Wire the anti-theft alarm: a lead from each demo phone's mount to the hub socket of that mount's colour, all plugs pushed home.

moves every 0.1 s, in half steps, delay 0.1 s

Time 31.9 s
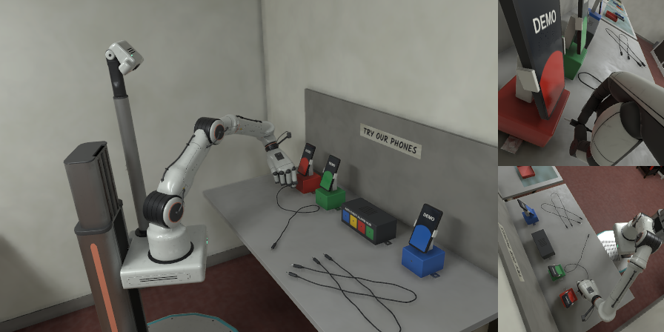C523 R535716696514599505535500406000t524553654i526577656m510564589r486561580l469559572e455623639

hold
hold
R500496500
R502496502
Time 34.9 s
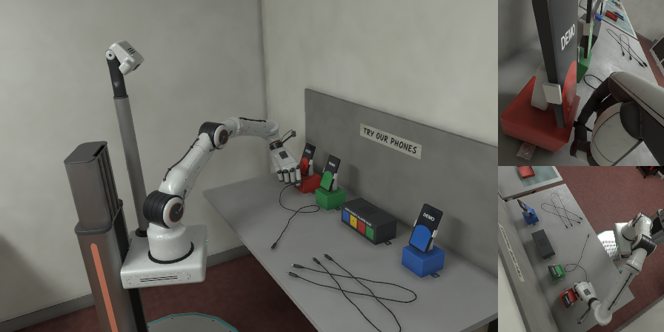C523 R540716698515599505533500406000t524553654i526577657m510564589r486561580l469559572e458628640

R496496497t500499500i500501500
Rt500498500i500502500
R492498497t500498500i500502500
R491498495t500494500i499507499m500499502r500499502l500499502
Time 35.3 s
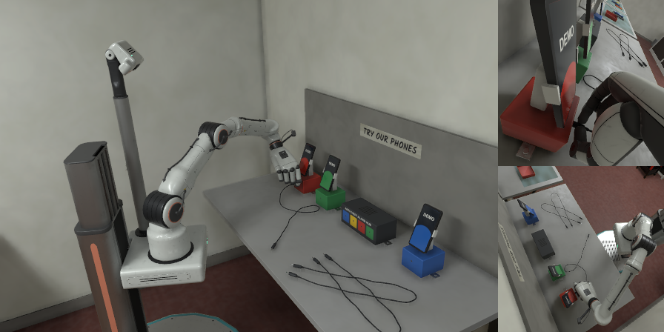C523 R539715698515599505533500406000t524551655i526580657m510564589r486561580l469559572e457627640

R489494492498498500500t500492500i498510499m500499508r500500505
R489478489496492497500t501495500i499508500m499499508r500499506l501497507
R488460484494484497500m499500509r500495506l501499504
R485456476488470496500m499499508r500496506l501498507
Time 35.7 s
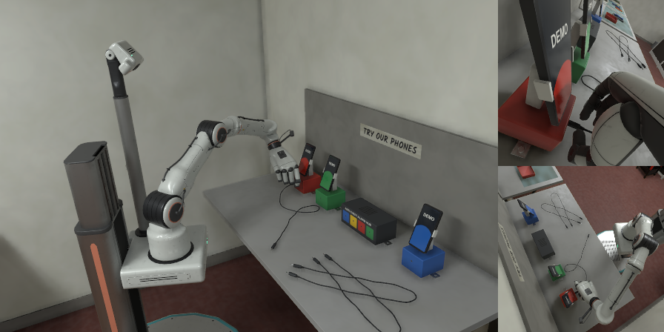C523 R537712696515599504537498407011t524544655i525590657m509563597r486560585l469557577e454622638

R482464467484456496500m500500503r500498506l501499506
R481472463480450495500i500499500m500500503r500501505
R483478463480450495500m500500503r500500503
R486484466482450498500m500500503l500500501
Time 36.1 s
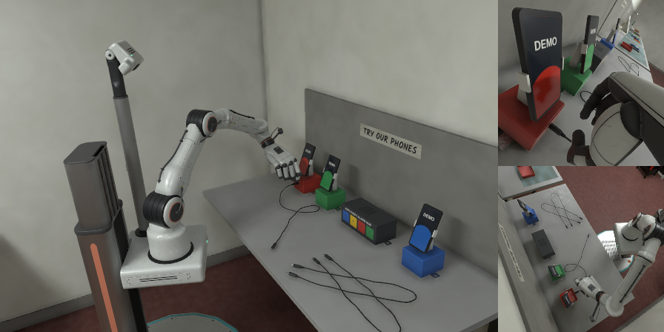C523 R534705689518598498565487425011t525544655i525590657m509562603r486557593l470556584e446607628

R488486466482450498500m500500502r500500501
R489488464482450498500
R487492462484450498500
R487492458486452500500
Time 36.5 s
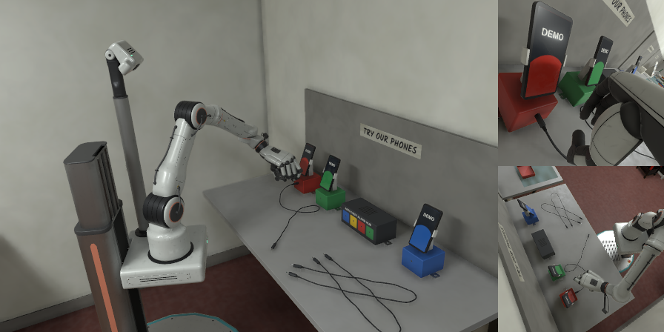C523 R533703682521597492588478458011t525544655i525590657m509562605r486557594l469556584e439597617

R488492456486450500500
R488492454486448500500
R486494450486450500500
R487496446488450500500
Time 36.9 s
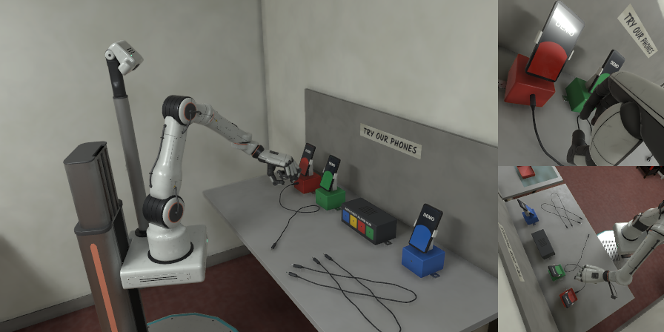C523 R531702673524597490597475492011t525544655i525590657m509562605r486557594l469556584e434591606

R485498442488450502500
R486498436488450502500
R485498431488448502500
R483500427488448502500
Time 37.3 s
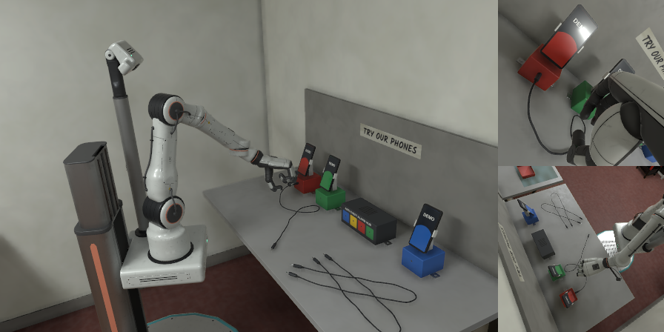C523 R528702659527596490590478537011t525544655i525590657m509562605r486557594l470556584e423585587

R485502429488452502500
R487504444490464503500
R491504459494474503500
R494504469494480501500
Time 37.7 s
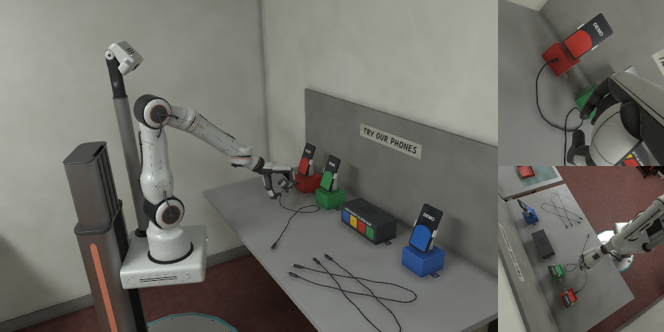C523 R525702646529595490574484566011t525544655i525590657m509562605r486557594l470556584e416584579

R499502478496488499500
R500500488
R501500496500500500500
hold
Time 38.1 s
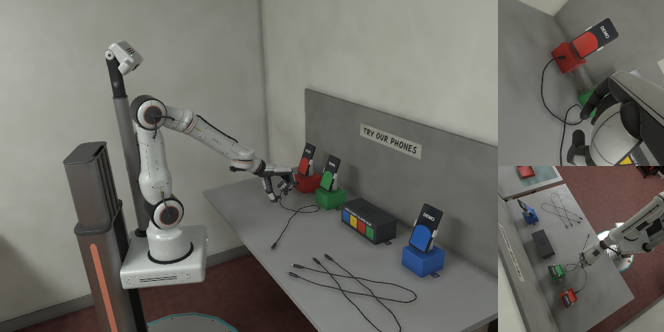C523 R525702642530595491568485572011t525544655i525590657m509562605r486557594l470556584e414584578

hold
hold
hold
hold
R498496488498490498500
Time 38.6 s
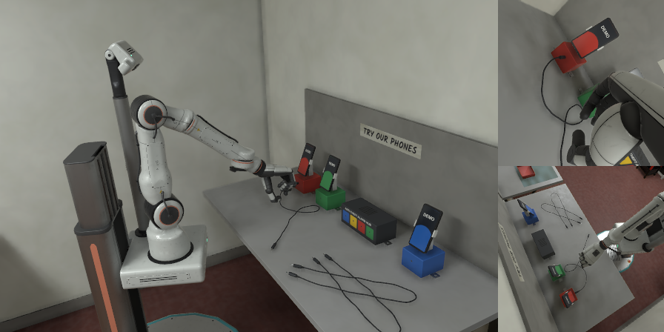C523 R525703642530595491568485572011t525544655i525590657m509562605r486557594l470556584e415584578

R495496473497478496500
R493500459495466495500
R490508450492458499500
R486516440490452503500
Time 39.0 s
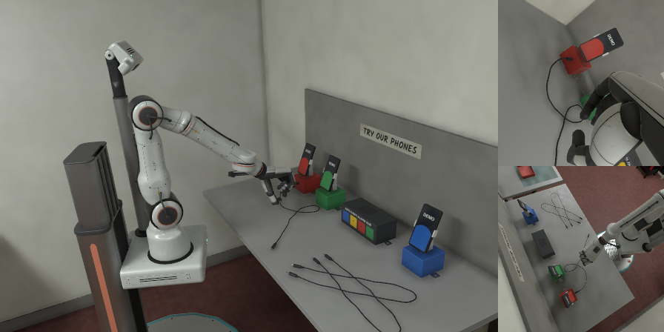C523 R524703635535593494549487586011t525544655i525590657m509562605r486557594l470556584e412584577

R485520433487450506500
R485524429487450510500
R486524425484452514500
R486524425484452516500
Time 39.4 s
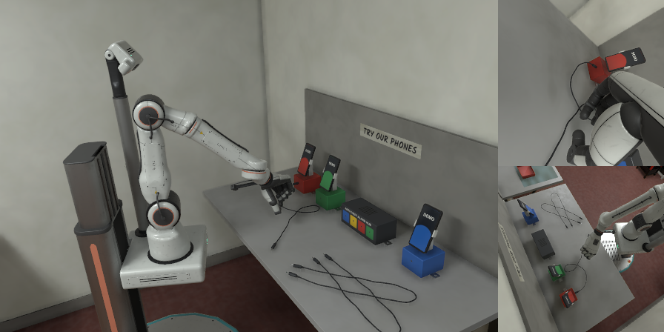C523 R521707621532595498513498599011t525544655i525590657m509562605r486557594l470556584e418584578

R487522432486452518500
R488522436486452518500
R490522440487452519500
R489520446487450519500
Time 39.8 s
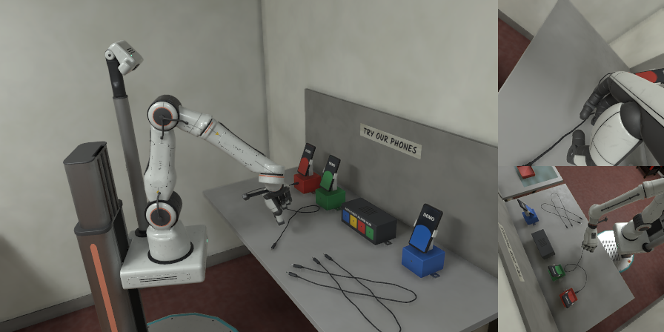C523 R518712607522598499477506597011t525544655i525590657m509562605r486557594l470556584e432586577

R490518450486452518500
R494514457486452518500
R493514463486452518500
R494514469486452518500
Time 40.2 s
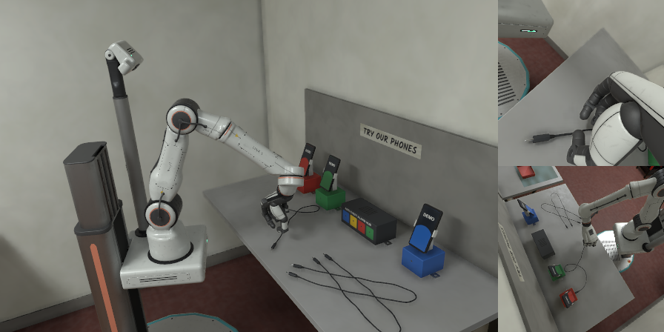C523 R515716597510599496442509581011t525544655i525590657m509562605r486557594l470556584e446590577

R494512471487452519500
R495512473487454519500
R495514475486458516500
R496514481488466515500
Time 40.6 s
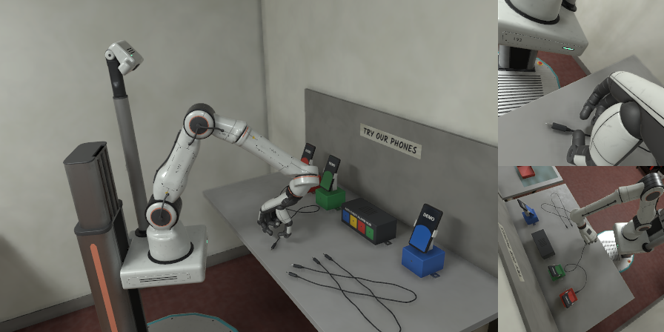C523 R514719591500599489417506555011t525544655i525590657m509562605r486557594l470556584e458596579

R498512488492476513500
R497508494495488507500
hold
hold
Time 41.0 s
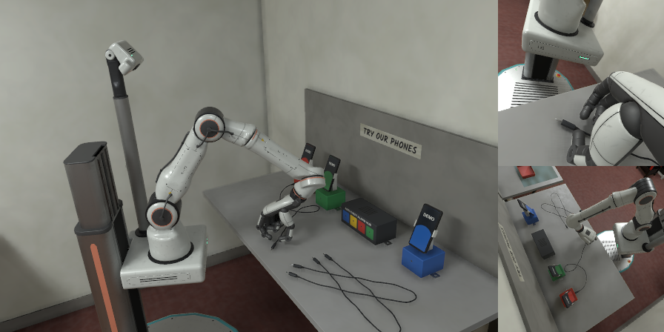C523 R513721589495599485411503545011t525544655i525590657m509562605r486557594l470556584e463599581

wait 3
R498500500
hold
hold
R498498500
hold
hold
R497500496500498500500
R495502491500496500500
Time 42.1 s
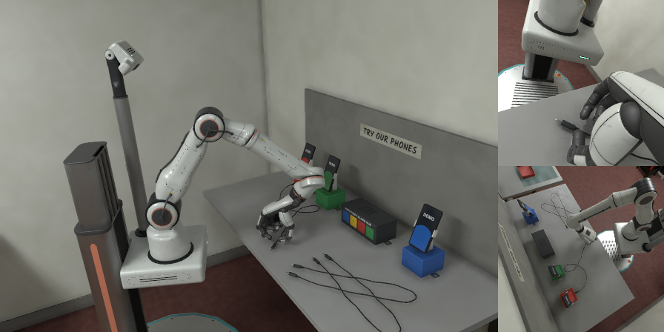C523 R513721589496599485411503545011t525544655i525590657m509562605r486557594l470556584e462599581

R495502489500494500500
R495500489500494500500
R495502489500496500500
R495504489500496500500
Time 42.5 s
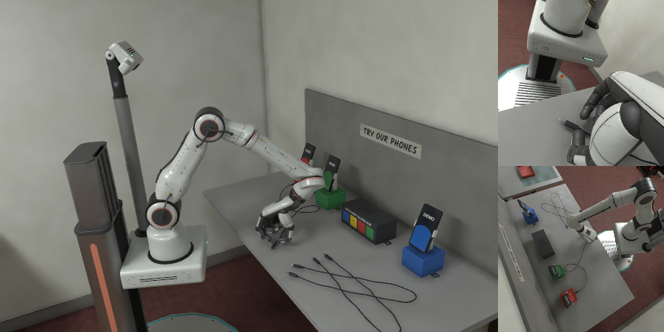C523 R512721587496599485409503542011t525544655i525590657m509562605r486557594l470556584e462598581

R495506489500496500500
R497506494
R497508496500498500500
R498510498
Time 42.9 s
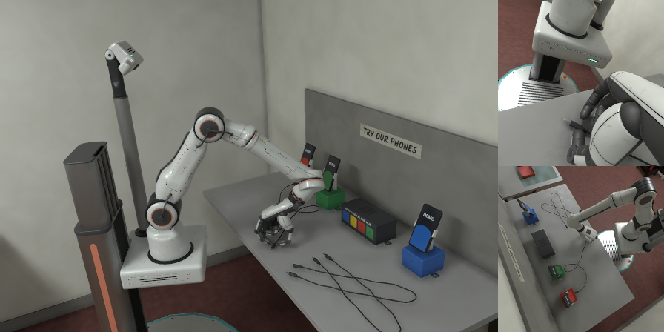C523 R512723586496599485408503540011t525544655i525590657m509562605r486557594l470556584e463599581

R498510500
R498510500
R498510500
R498498500
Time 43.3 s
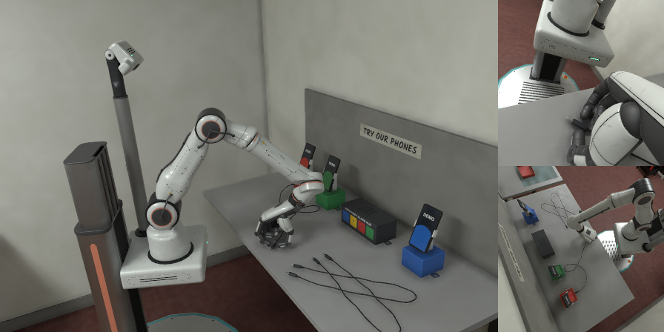C523 R512725586496599485408502539011t525544655i525589656m509562605r486557594l470556584e464600581

hold
hold
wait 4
Rt500505500i501495500
hold
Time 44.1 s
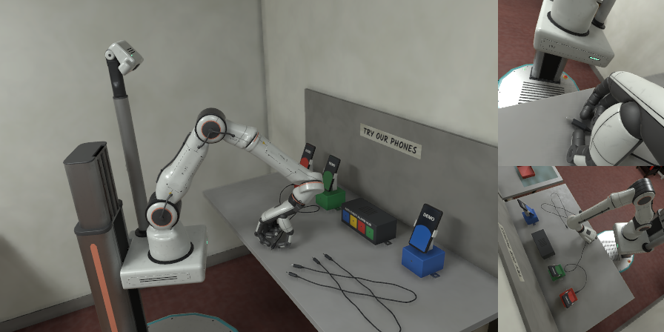C523 R512725586496599485408502539011t525544655i525590657m509562605r486557594l470556584e464600581

Ri500495500
Rt500502500i500495500
Rt499502500i500495500
Rt500503500i501494500
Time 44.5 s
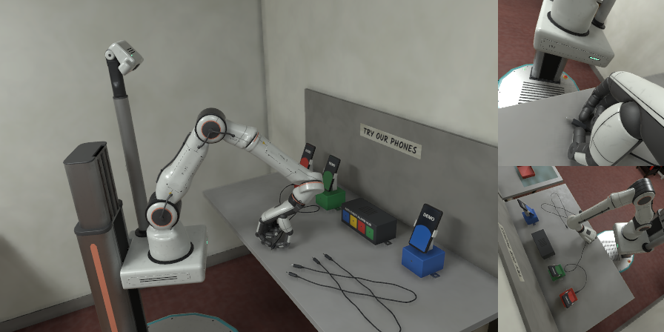C523 R512725586496599485408502539002t525549655i526583657m509562605r486557594l470556584e464599581

Rt500504500i501494500
Rt500504500i500498500
Rt500504498i500496497m500500499r500500499
Rt502511493i502488492m500500496r500500496l501500497
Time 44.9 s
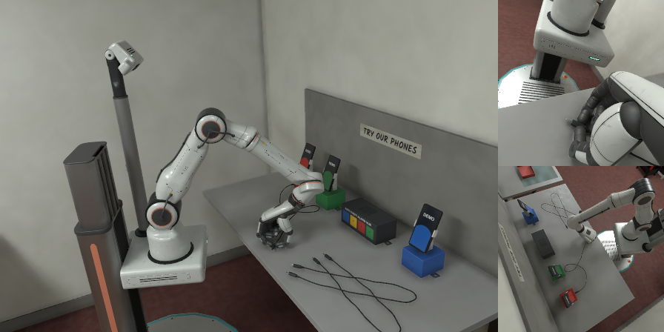C523 R512725586496599485408502539000t524552655i526579658m509562605r486557594l470556584e464599581

Rt503518490i504481488m500499495l501501496
Rt503519490i504481489m500500495r500500496
Rt503520490i504481489m500500495r500500496l501501496
Rm500500496r500500496
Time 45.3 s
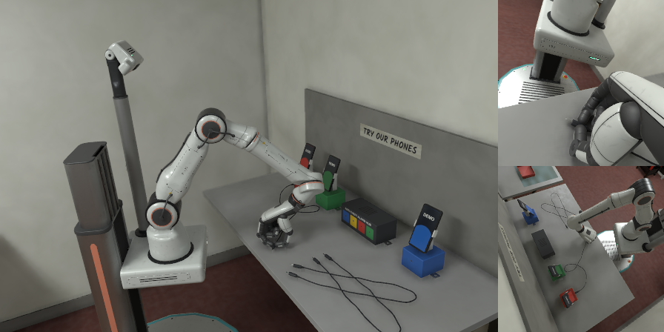C523 R512725586496599485408502539000t524553654i526577656m509562600r486557589l470557581e464600581

R498500498m500500496r500501496l501501497
R498502498i504481488m500500496r500501496l500501497
hold
R498502500m500500496r499501496l500501497
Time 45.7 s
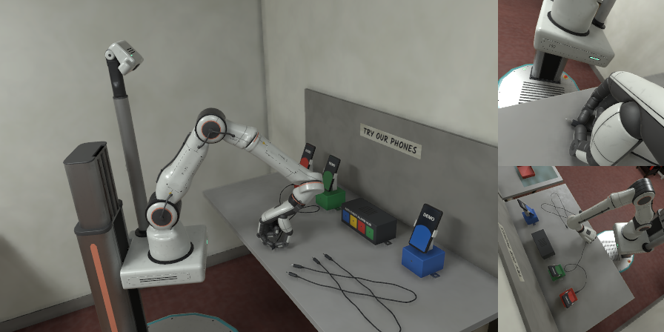C523 R512725586496599485408502539000t524553654i526577656m509562594r487558584l470558576e464600581

hold
Rm500501497r499501497l500501497
hold
R500490498501506496500m500502498r500502499
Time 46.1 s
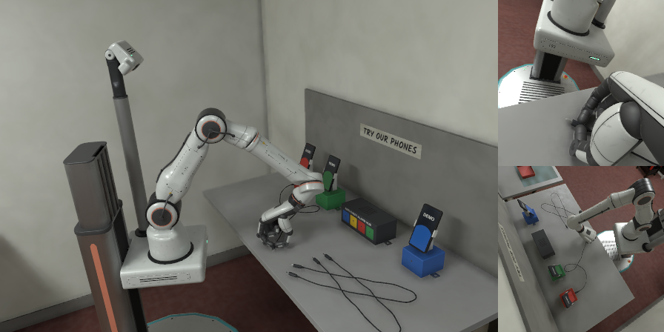C523 R512725586496599485408503539000t525553654i527577656m509563590r486559580l469559573e464600581

R502474498501514490500
R506464499502526484500
R510466497505538480500r499502499
R513472496505548480500
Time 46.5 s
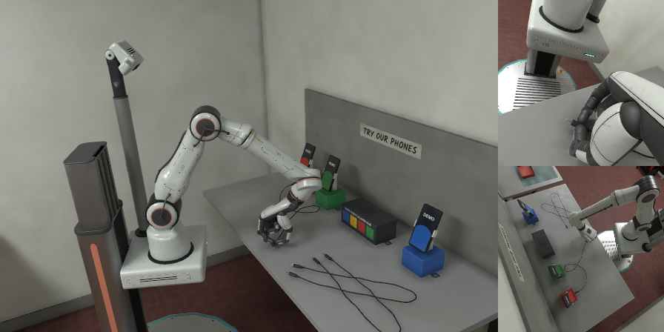C523 R513720586503599486415510552000t525553654i527577656m509564589r486560580l469559572e456594578

R514478498504550482500
R514482498506552485500
R514486498506552487500
R515488496506552487500
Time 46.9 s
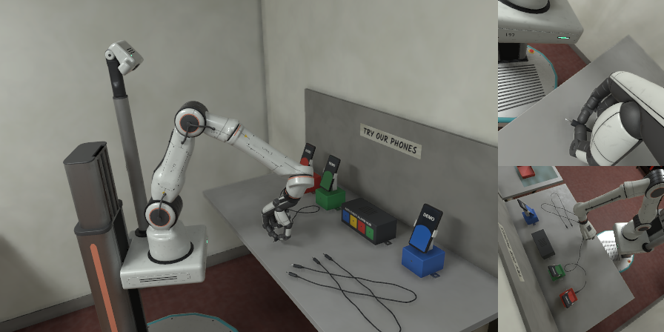C523 R517716585510599487444516581000t525553654i527577656m509565589r485561579l469559572e446590575

R514490498508550489500
R514490498508550489500
R516490498507552491500
R519490496507552491500
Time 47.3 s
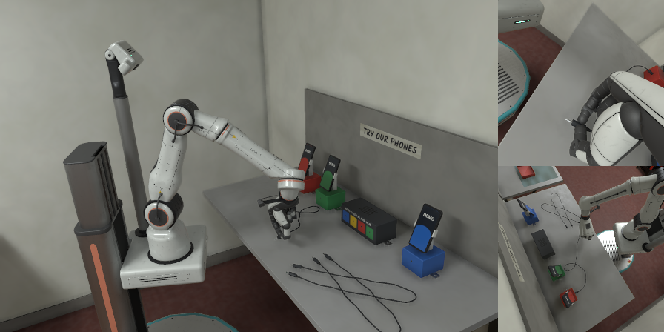C523 R521714584512598487480515597000t525553654i527577656m509565589r485561579l469559572e439588573

R521490497507552491500
R521492497507552493500
R521492497509552493500
R523492497509552493500
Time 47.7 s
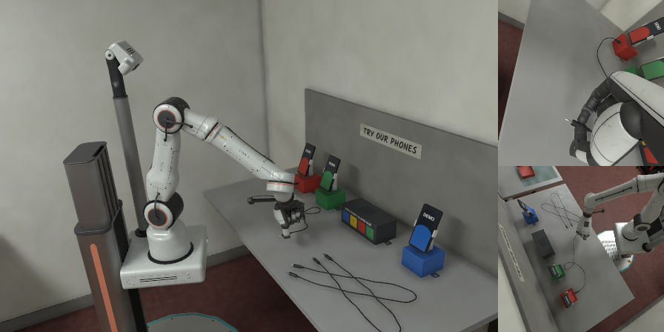C523 R526712584511599488521509597000t525553654i527577656m509565589r485561579l469559572e432586574

R525494497509550493500
R527494497511552493500
R527494497511552495500
R527494497511552495500
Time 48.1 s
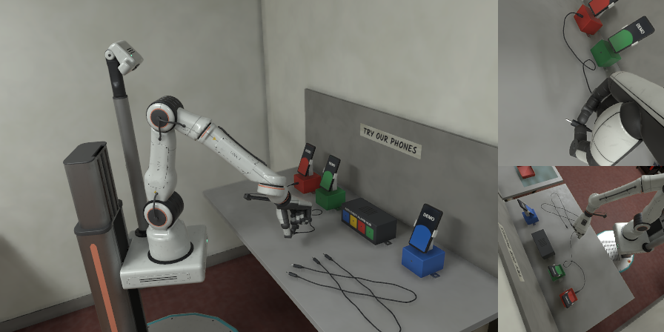C523 R532711583511599492557501582000t525553654i527577656m509564589r485561579l469559572e428585575

R529494498511552495500
R531496498513550496500
R533496498513550496500
R531496498513552496500
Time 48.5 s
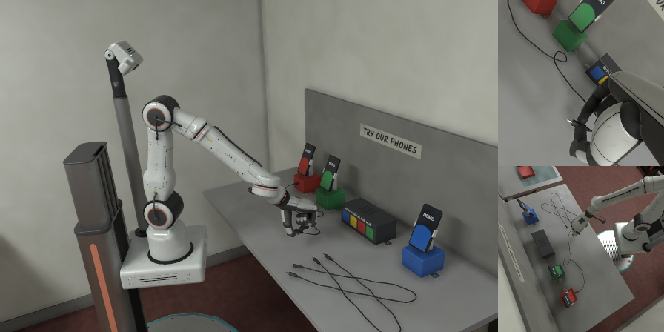C523 R538710583510599497584493553000t524553654i527577656m509565589r485561579l469559572e426585575

R533496498513552496500
R534496498513552496500
R534498500512550498500
R530496500512544498500
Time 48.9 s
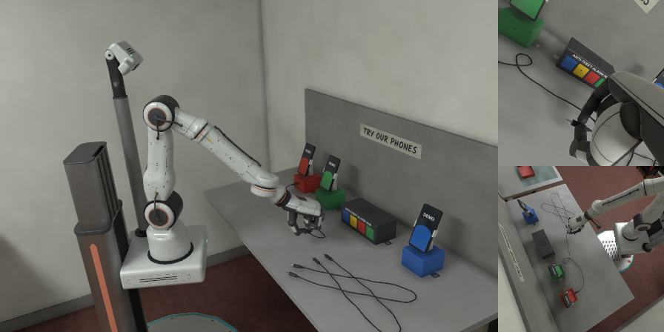C523 R546710582512599503598488515000t524553654i527577656m509564589r485561579l469559572e427585576

R526494499510538497500
R522496501508534499500
R524496501508536497500
R530496500512544498500
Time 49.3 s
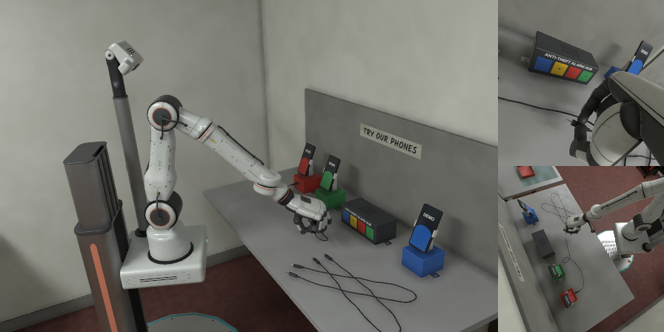C523 R551710582514599508598487485000t524553654i527577656m509564589r485561579l469559572e430585577

R530498500513550496500
R530500500513552496500
R530498500512550498500
R530500500512550498500
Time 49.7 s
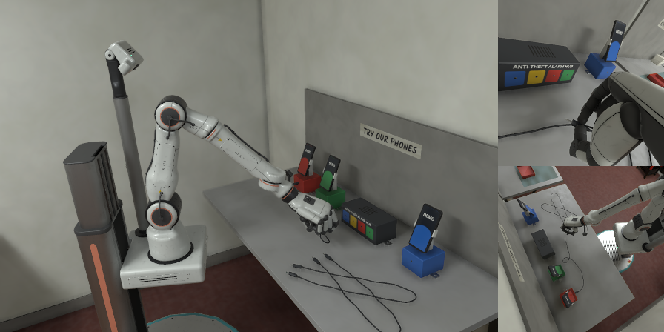C523 R558710582520597512585489448000t525553654i527577656m509564589r485561579l469559572e436587580

R528502502512550498500
R530504504513552496500
R530506504513550496500
R530510504512548498500
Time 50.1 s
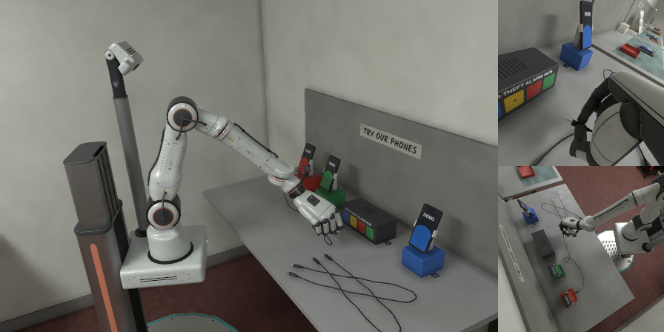C523 R564711583526596514562494422000t525553654i527577656m509565589r485561579l469559572e443589582

R531512506510540497500
R531516508506528499500
R523512507502516500500
R510504503500506500500
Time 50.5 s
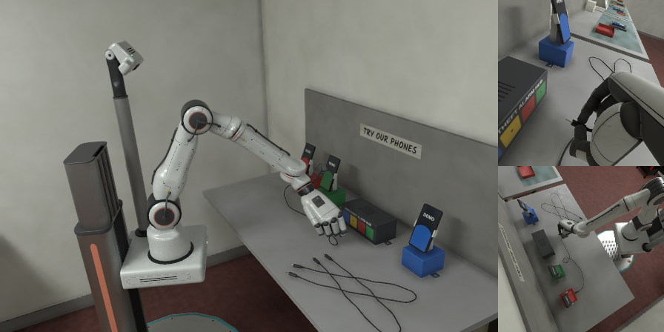C523 R572714585532594512535500406000t524553654i527577656m509565589r485561579l469559572e455595587

R500498500
R498498498500500498500
hold
hold
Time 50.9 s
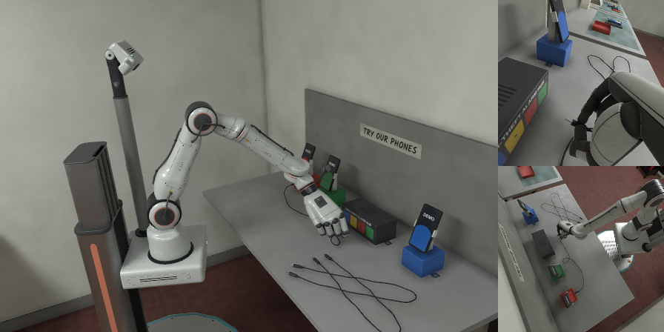C523 R573715585532594511533500406000t524553654i527577656m509565589r485561579l469559572e455595587

R510498503499500504500
R525500509497500508500
R539500513494500517500
R546500516491500523500
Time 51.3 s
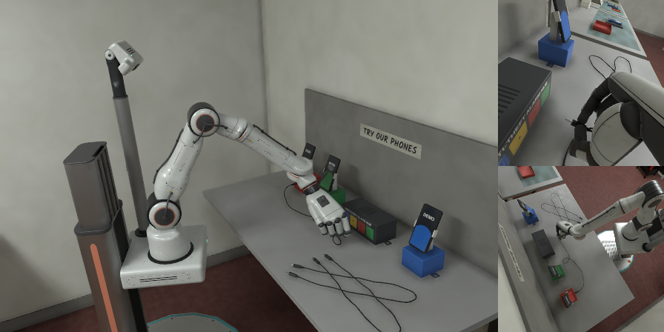C523 R576715586528596510533500406000t524553654i527577656m509565589r485561579l469559572e461598589

R544500518493500519500
R538502517496500514500
R527498512
R519498509
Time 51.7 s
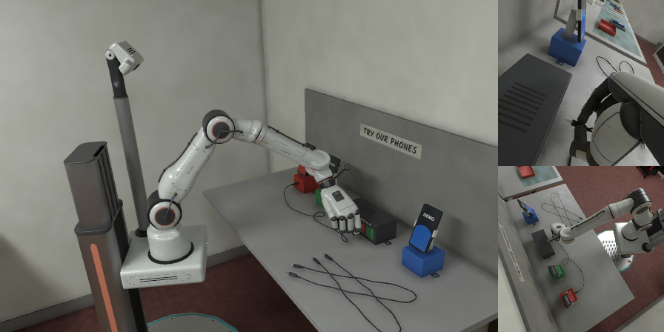C523 R585716590514599505533500406000t524553654i527577656m509565589r485561579l469559572e471606592

R510498503
hold
hold
hold
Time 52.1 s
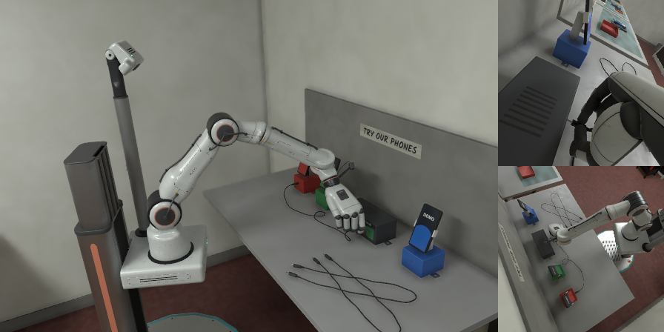C523 R587716591515599506533500406000t524553654i527577656m509565589r485561579l469559572e472607592

hold
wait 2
R498496498
hold
R498498498
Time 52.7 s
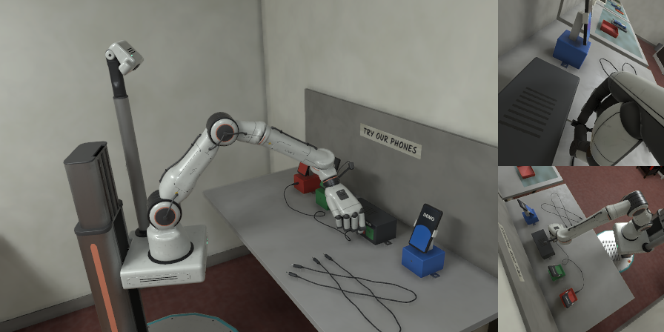C523 R587716591515599506533500406000t524553654i527577656m509565589r485561579l469559572e471607592

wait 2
R498498500
R500500502
R504500503
R506500503
R508498503
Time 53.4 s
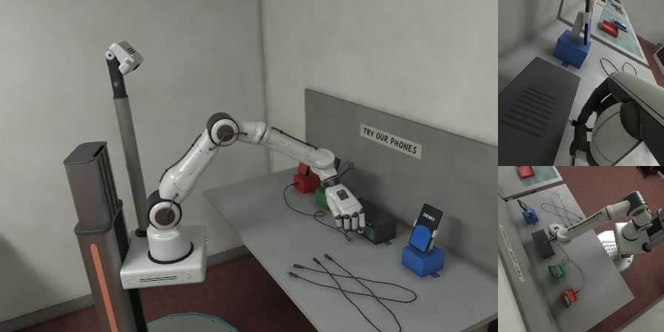C523 R587716591515599506533500406000t524553654i527577656m509565589r485561579l469559572e472608593

R508496503
R508496503500498500500
hold
hold
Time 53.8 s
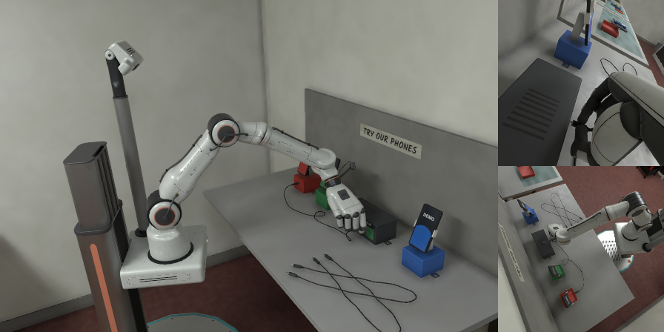C523 R588716591515599506533500406000t523553654i526578656m509565589r485561579l469559572e473608593

hold
hold
R496498501
R488498498
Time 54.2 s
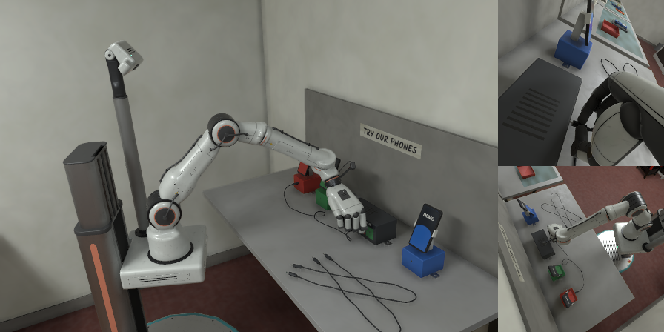C523 R588716591515599506533500406000t523553654i527577656m509565589r485561579l469559572e472608593

R488494498
R494490499
R500490502
R502496502
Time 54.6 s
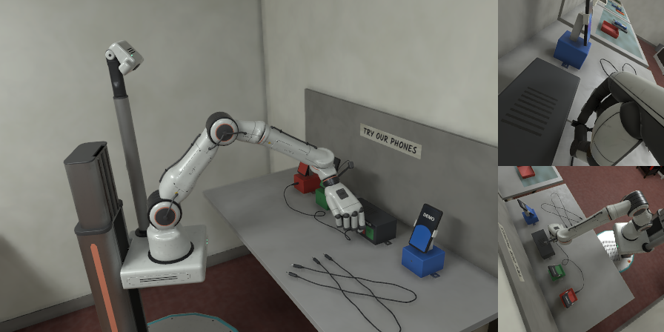C523 R587715592515599506534500406000t524553654i527577656m509564589r485561579l469559572e471607593

R504498503
R506498503
R504498501
R504498501500500500500
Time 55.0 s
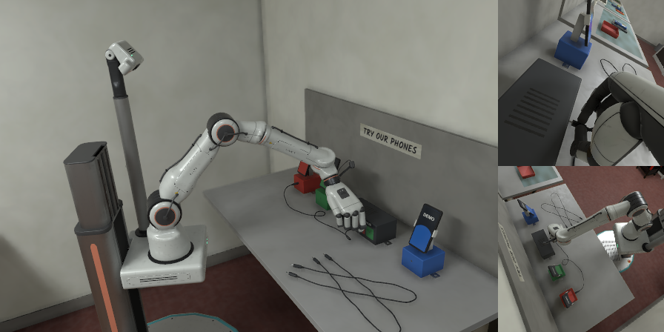C523 R587715592515599506533500406000t523553654i527577656m509564589r485561579l469559572e472607593

hold
Rt506520489
hold
hold
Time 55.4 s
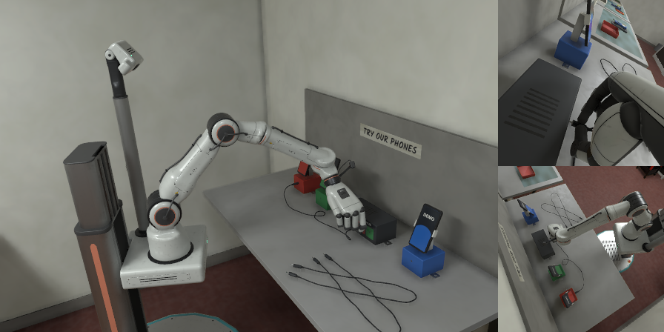C523 R587715592514599506533500406000t524553654i527577656m509564589r485561579l469559572e472608593

hold
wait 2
R496496497
R491498495
R493504491
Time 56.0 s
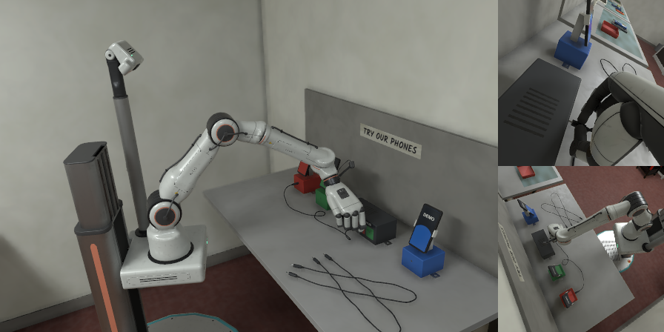C523 R587715592515599506533500406000t525553654i527577656m509564589r485561579l469559572e471607593

R497508490
R503504494
R504500499
R506498503
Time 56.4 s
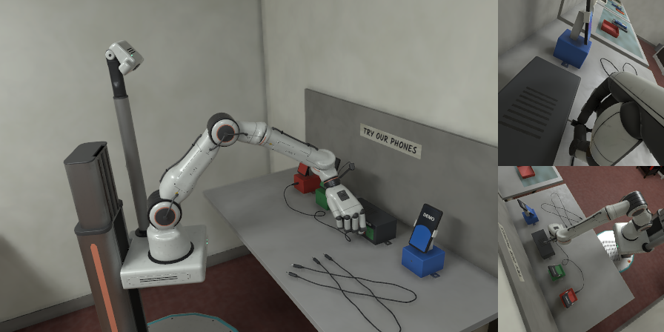C523 R587717591514599506533500406000t525553654i527577656m509564589r485561579l469559572e472608592

R506498503
hold
hold
hold
R496498499
